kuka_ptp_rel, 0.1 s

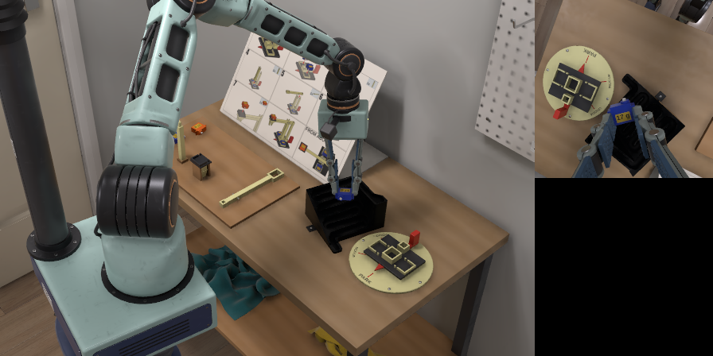R joints 125 -57 128 95 41 54 -59, 523 136 141, -1 -16 -99, -76 64 -10, 27. Torso joints 425. Base. Camera -258 -858 1211, 39 66 -64, 86 -51 0

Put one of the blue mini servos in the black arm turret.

PTP_REL {A1 0.64, A2 0.59, A3 0.34, A4 1.02, A5 -0.16, A6 -1.76, A7 -5.01}
GRIP(0.0)
